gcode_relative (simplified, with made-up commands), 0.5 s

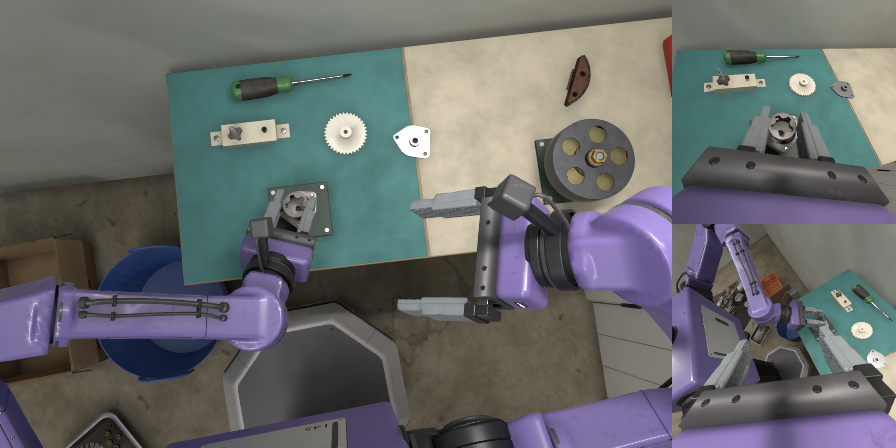R 323 -212 359, 12 76 -64, 91 -34 -22, 94. L 438 -81 94, 73 -33 -60, -40 -91 1, 39. Camera 320 -127 930, 9 -1 -100, -19 -98 -1

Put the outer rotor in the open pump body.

T2 G91 G1 X-2.4 Y-3.2 Z-14.3 A0.0 B0.0 C0.0 S28.7
